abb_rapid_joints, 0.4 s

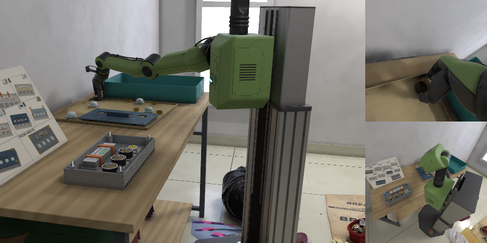R joints 60 48 27 -66 38, 526 -719 24, 0 0 -100, 24 -97 0, 23, tips 15 21 124, 15 73 126, 7 43 68, -10 40 60. Torso joints 561. Base. Camera 486 1227 461, -19 -94 -28, -98 20 2
MoveAbsJ [60.3,48.2,27.2,-65.5,37.8], vmax, fine, tool0;
g_MoveTo 22.6;
Set_thumb [14.5,20.8,124.2];
Set_index [14.8,73.5,125.5];
Set_middle [6.6,43.4,68.0];
Set_ring [-9.7,40.5,60.1];
Set_torso [560.9];
Set_base [0.0,0.0,0.0];

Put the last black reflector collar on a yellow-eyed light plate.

MoveAbsJ [60.2,48.1,26.7,-65.0,38.0], vmax, fine, tool0;
g_MoveTo 8.2;
Set_thumb [15.0,30.1,122.6];
Set_index [16.0,64.3,123.3];
Set_middle [6.6,43.4,63.6];
Set_ring [-9.7,41.5,57.1];
Set_torso [575.7];
